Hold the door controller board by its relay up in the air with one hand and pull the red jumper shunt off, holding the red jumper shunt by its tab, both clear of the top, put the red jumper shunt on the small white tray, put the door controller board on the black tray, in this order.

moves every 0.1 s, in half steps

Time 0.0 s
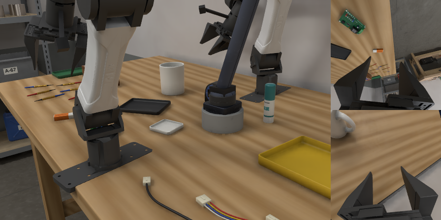C521 R536555558452585520471463588075 L438541435470589536405477477075

L500500500500500500490
L507500500501494497500
L517498501499484494485
L533502504498468489500
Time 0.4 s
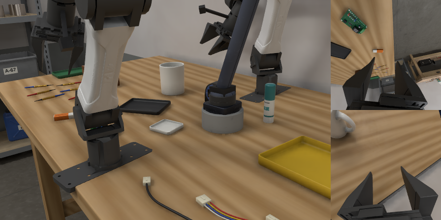C521 R536555558452585519471463588075 L440542435470589534406479472055

L545504508497456483490
L555514509498446480500
L558524512498442478490
L561536512498440478500
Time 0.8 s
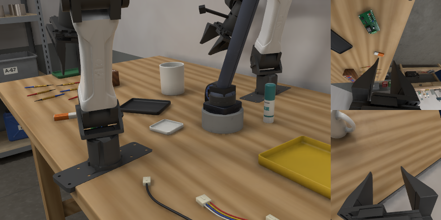C521 R536555558452585520471463588075 L449544438472593524418490444035

L562554510498440478500
L560572506497444479500
L552584506496448481500
L542578508496458486500
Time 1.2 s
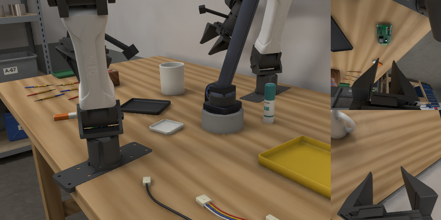C521 R536555558452585519471463588075 L459556439478596514440498420035

L532566507497468488500
L523546503499480491500
L512526500500490496500
hold
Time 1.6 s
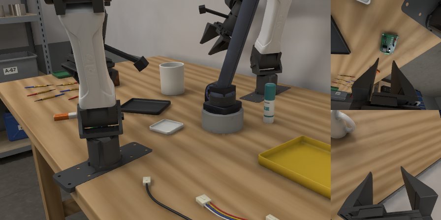C521 R536555558452585520471463588075 L462563440480597512450500414035

hold
hold
L501520502499498498495
L498536504500496496491
L499548505500496493500
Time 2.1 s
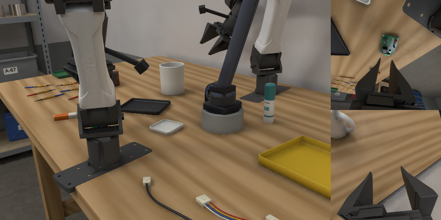C521 R536555558452585519471463588075 L462565440481597511450500413027

L499550505503494493500
L500546504
L501538502502498496500
L500526500
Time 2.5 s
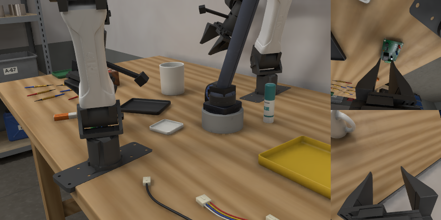C521 R536555558452585519471463588075 L462573441484598513453503412026

L500516500
hold
L502506499
hold
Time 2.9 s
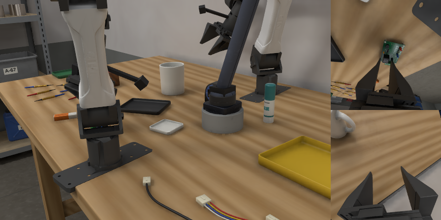C521 R536555558452585519471463588075 L462575441484598513453504412026

hold
hold
L495500503500500500500
L492498507499500503497
L493504504
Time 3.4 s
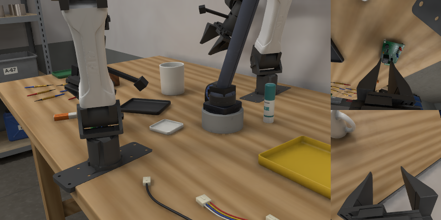C521 R536555558452585519471463588075 L461576441483598512453503412023

L496510500499502503495
L498512501500502500500
L499512498
hold
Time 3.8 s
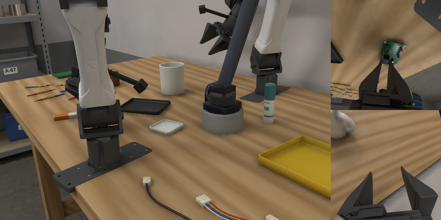C521 R536555558452585519471463588075 L461577442483598513452503412018

L500508496
L499508498
L501508497
hold
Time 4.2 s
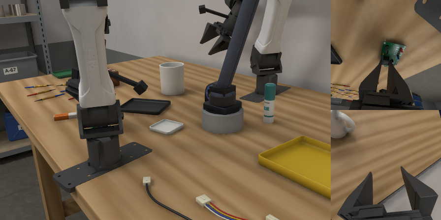C521 R536555558452585519471463588075 L461578441483598513452503412018

L499504498
hold
L499502498500500500481
hold
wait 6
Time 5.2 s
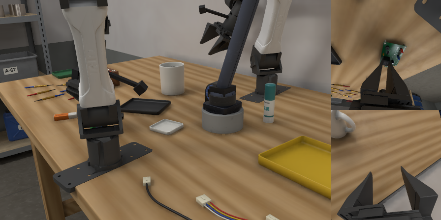C521 R536555558452585519471463588075 L461578441483598513452503412014

R491496496504488500496 L498480504499508503500
R479490492509476499492 L493458511501516506500
R466484486514460501500 L487440524503530512500
R455478480519446500496 L483438534505544516500
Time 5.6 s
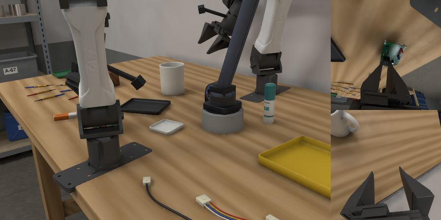C521 R533554556450585517461460583067 L460573443481597514445501416014

R451476476522438498500 L479446538507552519500
R449474472522436498496 L477456539505556520500
R448474471522436498500 L479464538505556520500
R447474469523436500496 L481468539505556520500
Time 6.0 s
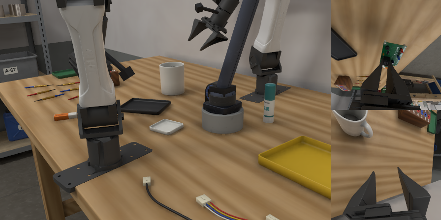C521 R524550552446583509434451557059 L456565449476594524422496438014

R447474469523434500500 L485468537506556522500
R448474468523434500495 L488470535506556522500
R450476467523436503500 L492472530508556521500
R449478465523436503496 L497476525508556521500
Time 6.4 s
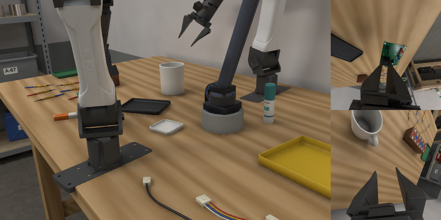C521 R516546546444583499419445520050 L454561454475591534407487467014

R451480464522436506500 L500476523508556521500
R449480461523436507496 L502478520508556521500
R450480460524436509500 L505480516505556520500
R450480460524434509496 L507482512505556520500
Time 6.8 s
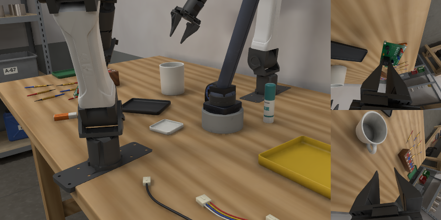C521 R508543540443581489421442481042 L454557458478586545403476498014

R451482461522436510500 L511484510505556520500
R453484460522436510496 L513488506507556519500
R456484457522436510500 L516488504507556519500
R455484452522436510496 L518490503508556521500
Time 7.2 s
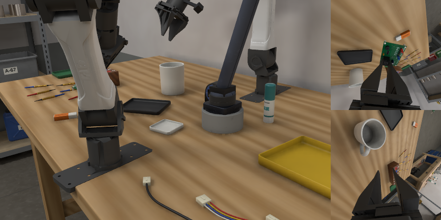C521 R500540533445580478439443445034 L456554459485583554411465529014

R457484451522436513500 L519490500508556521500
R456486449520436514496 L520490498508556521500
R457488447519436517500 L523490496507556519500
R455488441520436518496 L527492495507556519500
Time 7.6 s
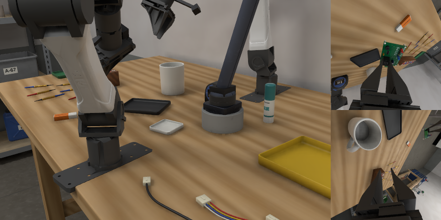C521 R493537524448579467470447421026 L460553458494580560430453554014

R457490440518436519500 L532496490507556519500
R457490440518436519496 L535500484506556522500
R459492439518436519500 L538502477506556522500
R459492436518436519497 L540506474505556520500
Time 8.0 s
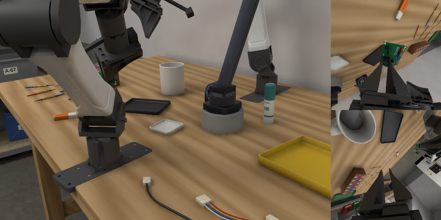C521 R486536514454578458508456411018 L466552456505577563458444572014

R460492433517438520500 L543506470505556520500
R461492430515436521500 L544506469505556520500
R465494425514438524500 L543506470504554519500
R467494422514436524500 L536504474506548518500
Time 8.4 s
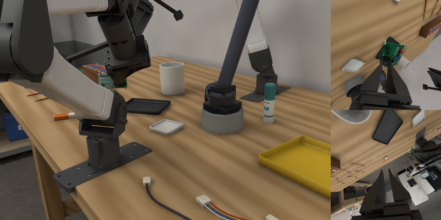C521 R479534502461577449546468417015 L473553451517577562490439579014

R475494415513438525500 L529504478504538514500
R476492412511438526500 L522502482503528510500
R481492409509438527500 L512500488503518505500
R480494407509436527500
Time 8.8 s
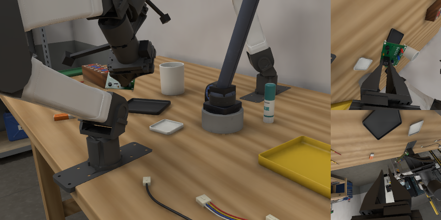C521 R476533489468575442574482435015 L477554448523577559507438578014

R479498403509436527500
R478502401508438525500
R478508401508442525500 L502502499
R478514404506448522500
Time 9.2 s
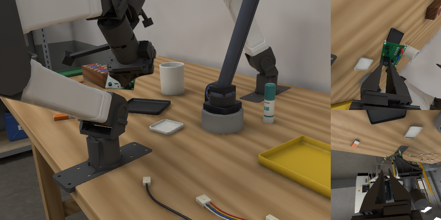C521 R472533473479574436594498466015 L477554448523577559509438578014

R483520417506458518500
R486520434504470511500
R492514458502482508500
R494508478
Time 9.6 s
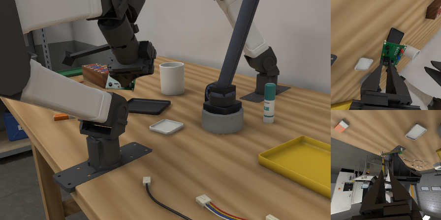C521 R470536459487574434599509490015 L477554448523577559509438578014

hold
R496506498
hold
hold
R494518490499496498500
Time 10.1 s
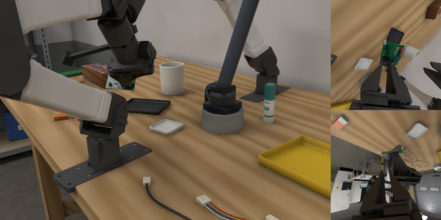C521 R469536458487574434599510491015 L477554447523577559509438578014

R490530480498492497500
R485542474498492497500
R481544472498490497500
R483538475499492498500
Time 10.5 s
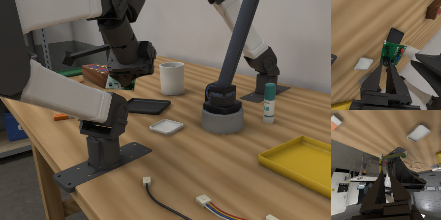C521 R467542455492574433600507496015 L477554447523577559509438578014

R488530479499492498500
R492518486
R493510492
R497506495
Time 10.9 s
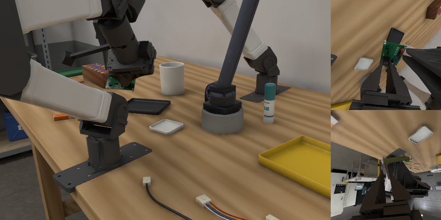C521 R466545453494574433600507498015 L477554447523577559509438578014

hold
hold
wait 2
R501506495500500500500
R505508492500502500500
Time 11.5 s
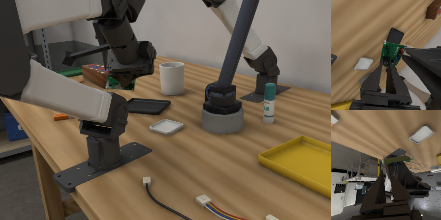C521 R466545453493574433600507498015 L477554447523577559509438578014

R505510492
R503508493
R500502493
R500500496 L500500500501500502500
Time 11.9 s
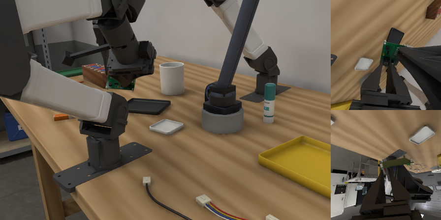C521 R467548451494574433600506497015 L477554447523577559509438578014

R501496497
hold
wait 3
R502492499
R502490499499502503500
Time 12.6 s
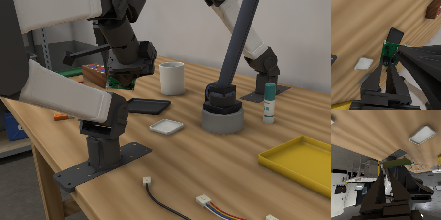C521 R467548451493574433600506497015 L478554447523577559510438577014

R503488498
hold
R502494499501500502500
hold
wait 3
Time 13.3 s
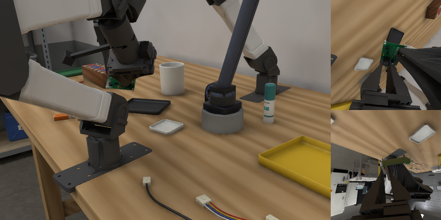C521 R467547451492574433600507497015 L478554447523577559510438577014

R500496500502502503500
R501498502502504503500
R500498504502504503500
hold
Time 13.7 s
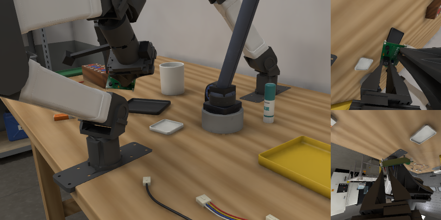C521 R467547452490574434599509495015 L478554447523577559510438577014

hold
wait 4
R502496499501502502485
hold
R500498500
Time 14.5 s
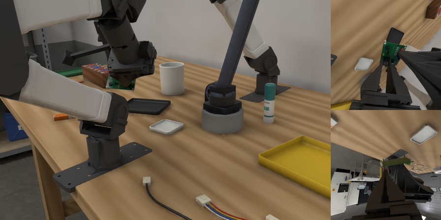C521 R467547452490574434599509494000 L478554447523577559510438577014

hold
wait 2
R499484494496498505500 L501508497497500502500
R497472488493496509500 L500514493494500501500
R495464480491496512500 L503520489491502501500
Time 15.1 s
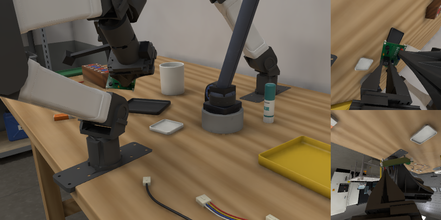C521 R467547452489574434599509494000 L478554447523577559510438578014

R493456476488494514500 L502524485487502501500
R490448471487492517500 L503530482485502502500
R488440465483492519500 L503534477482502501500
R486432462481492523500 L503536475481504500500
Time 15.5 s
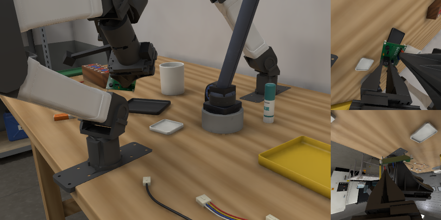C521 R467545449489572432599510496000 L478555447523579557510440579014

R483430464482492525500 L504538472481504500500
R486442476486494520500 L505526481486502499500
R491462485491496512500 L503514489490500499500
R498480489494496506500 L504508495
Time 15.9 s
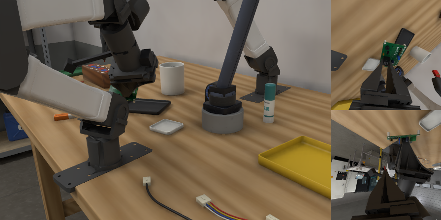C521 R465537446485566426598520497000 L478560444524583550511446584014

L502504496497502499500
hold
hold
hold
R512484512501502502500 L486496497500490500500
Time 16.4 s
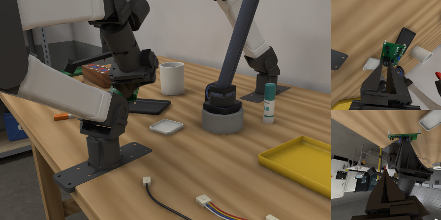C521 R465537445485565426598520498000 L479560443524584549512447584014

R528480528502504499500 L469492495500480500500
R562492538508510493500 L448482494500464500500
R586512542512518488500 L430474493502454499500
R599540529518526483500 L423468492502446499500
